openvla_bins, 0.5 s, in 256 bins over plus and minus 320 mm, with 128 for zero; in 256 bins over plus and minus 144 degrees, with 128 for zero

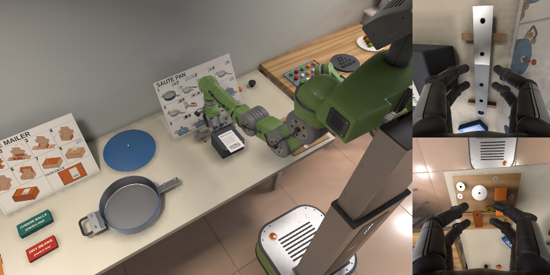R 486 -97 1468, 4 64 77, -88 39 -28, 43, tips 18 -30 146, 18 30 147, -18 30 147, -18 -30 147. L 37 -55 1586, 10 72 69, -49 -56 66, 43, tips 18 30 147, 18 -30 146, -18 -30 146, -18 30 146. Base. Camera 2041, -3 -64 -77

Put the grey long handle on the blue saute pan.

128 128 128 128 128 128 89 128 128 128 128 128 128 128 128 128 128 128 128 129 132 132 128 128 128 87 128 128 128 128 128 128 128 128 128 128 128 128 128 128 128
